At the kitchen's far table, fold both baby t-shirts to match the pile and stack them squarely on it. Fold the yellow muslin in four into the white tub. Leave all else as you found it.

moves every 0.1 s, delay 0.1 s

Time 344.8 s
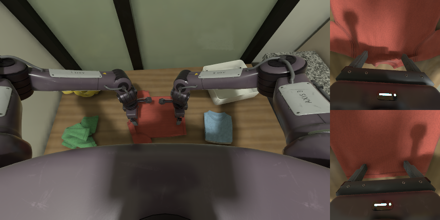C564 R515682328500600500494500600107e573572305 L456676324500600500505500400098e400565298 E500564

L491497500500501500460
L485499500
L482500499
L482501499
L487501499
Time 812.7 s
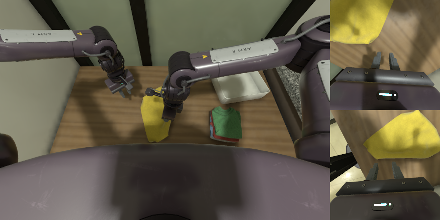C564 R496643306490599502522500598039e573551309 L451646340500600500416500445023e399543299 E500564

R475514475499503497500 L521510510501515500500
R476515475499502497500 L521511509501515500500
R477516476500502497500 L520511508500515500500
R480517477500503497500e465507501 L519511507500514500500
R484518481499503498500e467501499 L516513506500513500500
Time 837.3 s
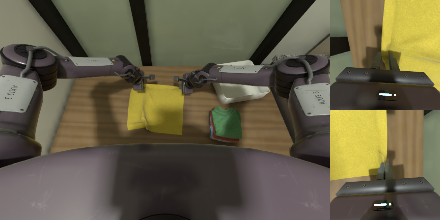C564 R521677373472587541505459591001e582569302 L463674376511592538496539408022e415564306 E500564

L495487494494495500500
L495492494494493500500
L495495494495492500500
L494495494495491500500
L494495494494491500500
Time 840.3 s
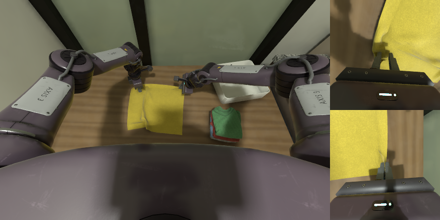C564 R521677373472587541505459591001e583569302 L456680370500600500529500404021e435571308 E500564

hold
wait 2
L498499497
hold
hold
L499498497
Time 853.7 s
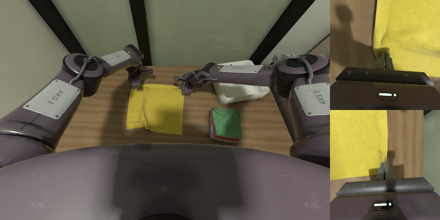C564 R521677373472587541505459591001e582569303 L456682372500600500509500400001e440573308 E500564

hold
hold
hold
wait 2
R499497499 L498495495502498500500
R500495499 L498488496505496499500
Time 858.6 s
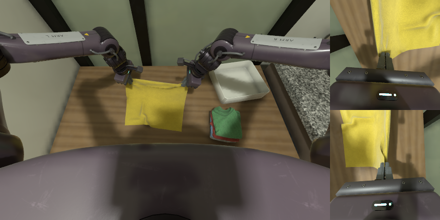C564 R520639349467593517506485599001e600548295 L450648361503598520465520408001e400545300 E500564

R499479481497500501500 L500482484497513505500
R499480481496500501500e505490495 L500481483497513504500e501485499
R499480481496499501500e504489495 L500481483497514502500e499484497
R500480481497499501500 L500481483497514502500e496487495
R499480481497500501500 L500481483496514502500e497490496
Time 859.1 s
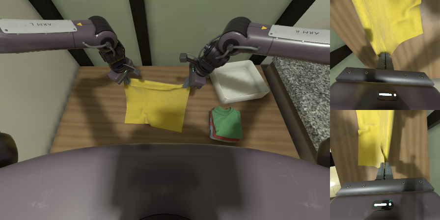C564 R519627340465593511506491599001e604542291 L450637353500599515442512420001e398537297 E500564

R499480481496500501500 L500481482496514502500e496489495
R499480482496500501500 L500481481497514501500e497490495
R500480482497500501500 L499481481497513501500e496489494
R499480482497500500500 L499480481497513502500
R499481483497500500500 L499480481497513502500
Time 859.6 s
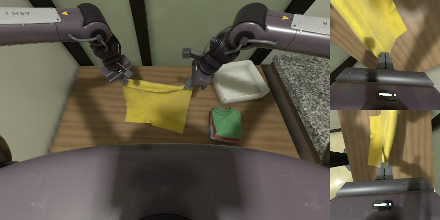C564 R519618331464593506506496600001e607539288 L450628344501600509424507435001e395532294 E500564

R499481483497500500500 L500479481497513501500
R499481484497500500500 L500479480496512501500
R499482484 L499478480496512502500
R499483485498500500500 L499477480497511501500e501480491
R499483486497500500500 L500477480497510500500e500478489
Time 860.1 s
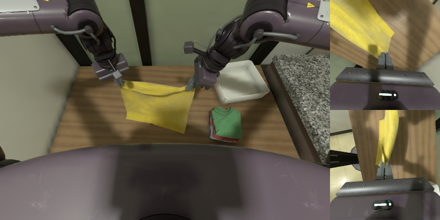C564 R519608322464593502507501600001e609536285 L449617334499600503410501455001e393526290 E500564

R499483485 L499476480496510500500e500481489
R499483486498500501500 L499476480496510500500e501480488
R499485487497500501500 L499476480496509500500e500482488
R499485488 L499476480496508500500e501483488
R499486489498500500500 L499477481497508500500e502481486
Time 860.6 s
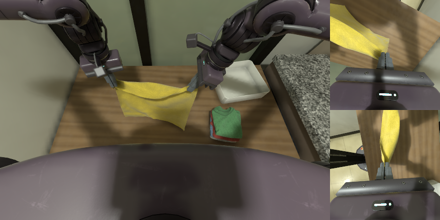C564 R518598315463593497507506600001e610532282 L449602322499600496403498474001e392513281 E500564

R499487489 L499478481497508500500e502484487
R499487489498499500500 L499479482497507500500e502485487
R500489490 L499481485498506500500e503484487
R500494494499500500500 L500489490e504489493
R500498498 L500496496499501500500
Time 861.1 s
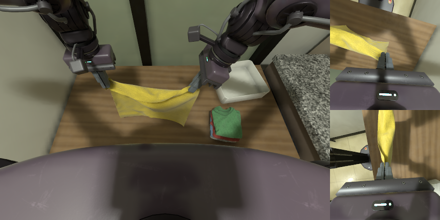C564 R518591310463593494506508599001e611530281 L448592314499600492401498487001e392505273 E500564

hold
hold
hold
hold
hold
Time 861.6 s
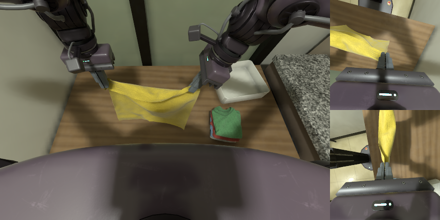C564 R518591310463593494506509599001e611530281 L448591313499600491401497488001e392504273 E500564

hold
hold
hold
hold
hold
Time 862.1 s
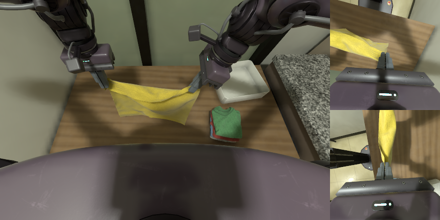C564 R518591310463593494506509599001e611530281 L448591314499600491401498488001e392504273 E500564

L501500500
hold
hold
hold
hold
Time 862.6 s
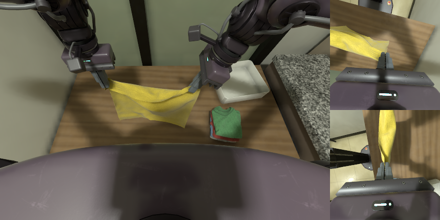C564 R518591310463593494506509599001e611530281 L448591314499600491401497488001e392504274 E500564

hold
hold
hold
hold
hold
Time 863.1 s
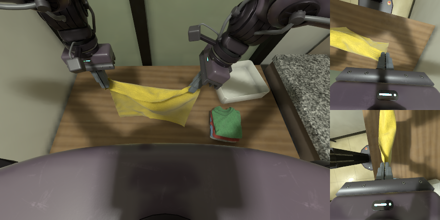C564 R518591310463593494506509599001e611530281 L448591314499600491401498488001e392504274 E500564

hold
hold
hold
hold
hold
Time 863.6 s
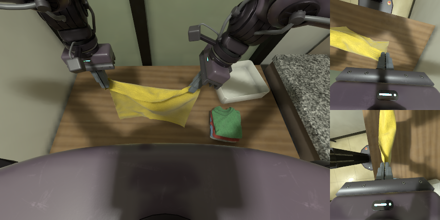C564 R518591310463593494506509599001e611530281 L448591314499600491401498488001e392504274 E500564

hold
hold
hold
hold
hold
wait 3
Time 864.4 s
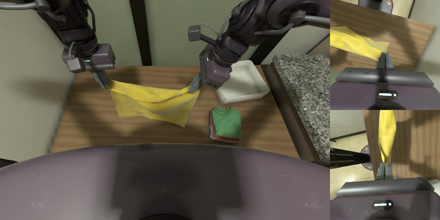C564 R518591310463593494506509599001e611530281 L448591314499600491401498488001e392504274 E500564

hold
hold
L498500499
L496500499
L495499499
L494499499
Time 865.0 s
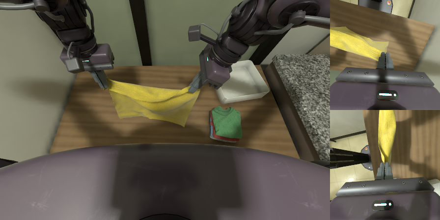C564 R518591310463593494506509599001e611530281 L447592314499600491401498488001e392505273 E500564

L494499499
L494500499
L495500499
L496499499
hold
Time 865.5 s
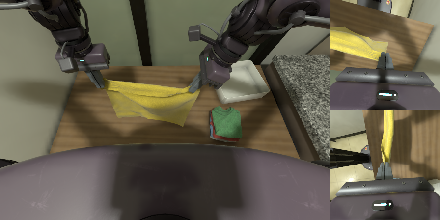C564 R518591310463593494506509599001e611530281 L444592314499600491401498488001e390506272 E500564

hold
hold
hold
hold
hold
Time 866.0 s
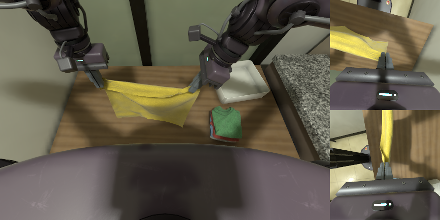C564 R518591310463593494506509599001e611530281 L444591314499600491401498488001e390506272 E500564

hold
hold
R502502492499500500500 L501504493500502500500
R503505487498500499500 L501508488499503500500
R504507485 L502510486499503500500
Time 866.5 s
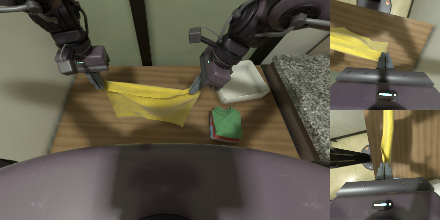C564 R518592308463593493507510599001e611531280 L444593312498600491401497489001e390506271 E500564

R504508486498499499500 L502511486499502499500
R504510488498499499500 L502513487499503499500
R503511491498500499500 L501514489498503499500
R502513495 L501515491498503500500
R501514498 L501516493499504500500
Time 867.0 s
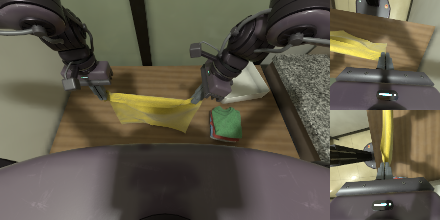C564 R520598303465593490506513599001e613533280 L445600307499599488400498495001e387509272 E500564

R501516501501499499500 L501516495499503499500
R501518504e498503504 L500517498500502499500e502504507
R500518506502500500500 L500519502e504503508
R500517506503500500500 L500520504502501500500e503507511
R501516508503500500500 L501520506503500500500e500513512
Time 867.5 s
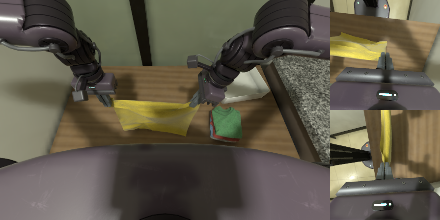C564 R520607305466594492505511599001e612536281 L445610306499599488400499499001e388512276 E500564

R501516511 L501520508503500500500e499516513
R501516512502501500500 L500519510503500500500e501514512
R501515514503501500500 L500517513503500500500e502514512
R501515515503500500500 L501516515503500500500e502516513
R501514517503500500500 L501516516503500500500
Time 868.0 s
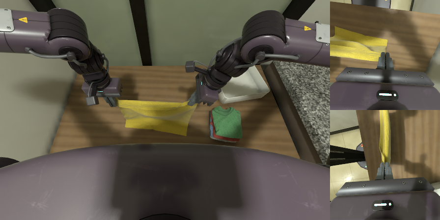C564 R521617313466594497506506600001e611540284 L446622313499600493400499499001e388521283 E500564

R501514517502500500500 L501516518503500499500
R501514518502500500500 L501516519503500499500e506513512
R501514518503500500500 L501516519503500500500e505517513
R501514517503500499500 L501516519503500500500e508514513
R501515516503500499500 L502515519503500500500e509510512
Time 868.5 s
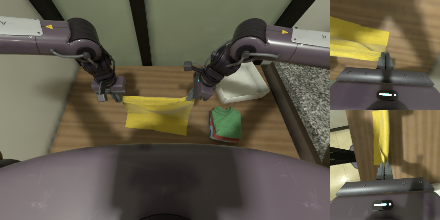C564 R521625322466594500506502600001e609542286 L446631323500600498400500499001e390527288 E500564

R501515516504500500500 L501515518e509509512
R502514516504500500500 L501515517
R502514516504500500500 L501515517501500500500e508513511
R501514515504500500500 L501515516e507517510
R500514515504500500500 L501514516e508515510
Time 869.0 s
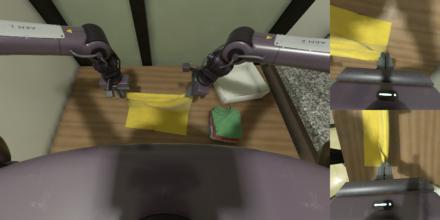C564 R522634332466594507505495600001e606546290 L447640334500600500400500499001e395534295 E500564

R500513514504500500500 L501513515e510510510
R501512514504500500500 L501513515
R501512513504500500500 L501513514
R501512513504501500500 L501512514
R501512513504501500500 L501512514
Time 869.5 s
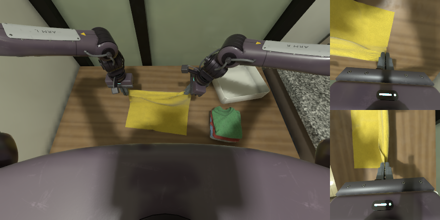C564 R522641340467593513505488599001e604549292 L447647342499600500400499499001e400539299 E500564

R501511512503500500500 L501511513
R501510512503500499500 L501510512
R501510511503500499500 L500510512
R501509510503500500500 L500510511
R501508510503500500500 L500509511
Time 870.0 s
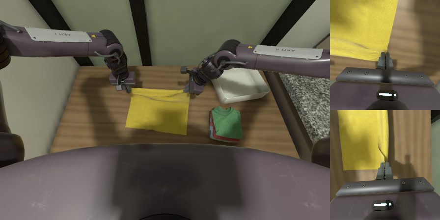C564 R523648347467593518506483598001e601552294 L448654350500600500400500499001e405543303 E500564

R501507509503500500500 L501508509
R500506507503500500500 L501506508
R500504504 L500504504
hold
R500499499 L500499499
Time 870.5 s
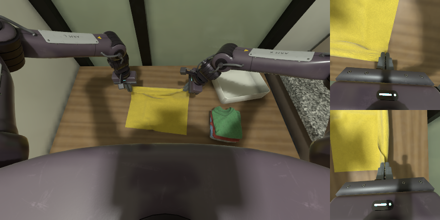C564 R523651351467592522506479598001e600554295 L448658354500600500400500499001e409546305 E500564

hold
hold
hold
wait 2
R499499499e495497504
hold
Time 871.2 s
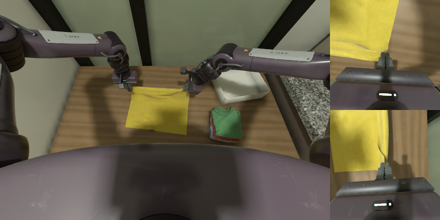C564 R523651351467592521506479598001e600555295 L448658354500600500400500499001e409546305 E500564

hold
hold
hold
R500497495501501500500 L499496495500501500500
R500496490502502500500 L499493491
R499496486502502500500 L499491489500501499500
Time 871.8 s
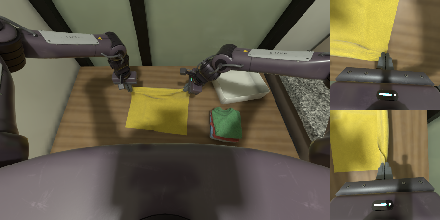C564 R523652351467592522506479598001e600554294 L448658354500600500400499499001e409546305 E500564

R499496485502502500500 L499492488500501499500
R499497485503502500500 L499494488500502500500
R500498485503502500500 L499494487
R500499484503502500500 L499496486500501500500
R499499483503502500500 L499498485500501500500
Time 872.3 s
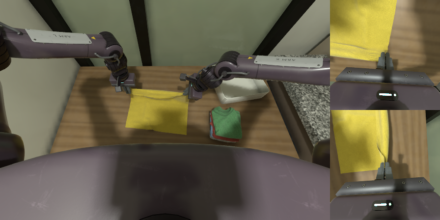C564 R523650343468591528510474596001e604554291 L448654348500600500400500502001e404544302 E500564

R499501481502502499500 L499499484500502500500
R499502481502501498500 L498501483
R498504480503500498500 L498503482500501500500
R499505480e501503498 L498504482500501500500
R499507480502500499500e501503499 L499504481500502500500e496500497
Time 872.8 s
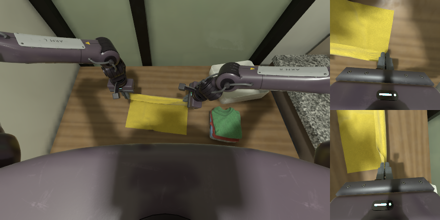C564 R522651334471590533512469594001e607556288 L447655340500600500400500504001e399543299 E500564

R499507481503501499500e500504500 L499505482e493504497
R499508481503501498500e499506500 L500505483500501500500e493510495
R499509482503500498500e499508500 L499508483499501500500e492511497
R499511482502500498500 L499509485500502500500e493511496
R499512483502501499500 L499510485e492514495
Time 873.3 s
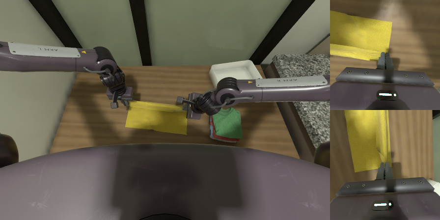C564 R522655324474589537512465593001e608558287 L446657330500600500400500506001e395546297 E500564

R499513483503501499500 L499512485500501500500
R500513484503500499500 L499512486500501500500
R500513486502500499500 L500511487500501500500
R499513486502501499500 L500512487500501500500
R499513486502501498500 L499511489500502500500
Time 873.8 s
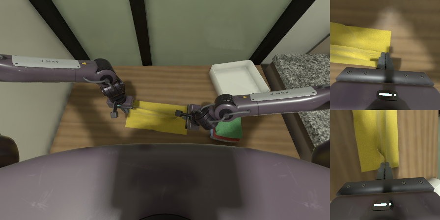C564 R521662315476588541512461591001e607563287 L446664323500600500400500509001e392551295 E500564

R499512487 L499510489
R500512488501500499500 L499510490500501500500
R500511489502500499500e500514494 L500510490500501500500
R500511490502500499500 L500509490500502500500
R500510491501501499500 L500508491
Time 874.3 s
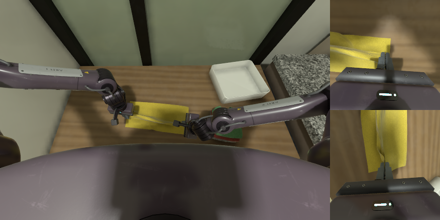C564 R521670308479588544511458590001e606571286 L446671317500600500401500511001e392555294 E500564

R499509492501501499500 L500508493
R500508492501500499500e498509498 L499508494500501499500e498509497
R500505495 L500504496e498507497
Le499502499
hold
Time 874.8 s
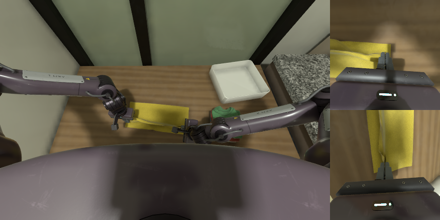C564 R521674305481587545511456589001e604574286 L446674314501600500401501513001e391558293 E500564

hold
R501499499
L500500499
R500500497501501499500 L499501497500500501500
R500502495 L499503494
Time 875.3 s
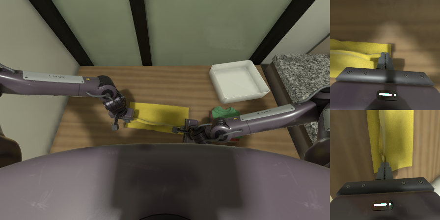C564 R521674305482587546511456589001e604574286 L445675314500600500401500513001e391558293 E500564

R500504494502501498500 L500505493
R500505495502501497500 L500506494
R499506496502501497500 L499508496
R500508497501502498500 L499509497
R500508498500502498500 L500508498
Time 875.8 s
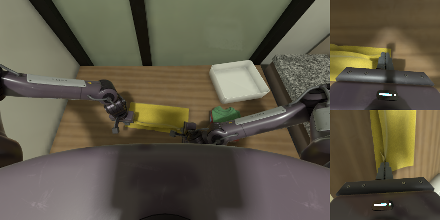C564 R520677303486587548511453588001e601577287 L445678312500600500401500513001e391560293 E500564

R500507499500501498500 L500507499
R500504499
hold
L501499499
hold
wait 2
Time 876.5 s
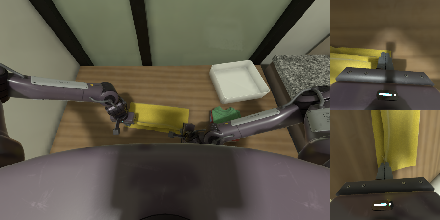C564 R520680303488587548512453588001e599580288 L445681312500600500401500513001e392562293 E500564

R501498500500500501500 L500496499
R501497500499499502500 L500493500501499501500
R501496500499498503500 L500490500
R501495500499498504500e510495493 L500490500500500500500
R501493500499498504500e513497489 L499490500
R500492499498498505500e513496489 L500489499
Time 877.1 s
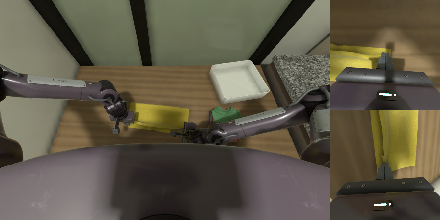C564 R521678304483587546512455589001e604577285 L445677312499600500401499512001e391559293 E500564

R500492499498498505500 L500489497
R500491499499498504500 L499489495
R499489496499498503500 L499490492
R499488493 L499492490
R499489489e507500491 L499495488
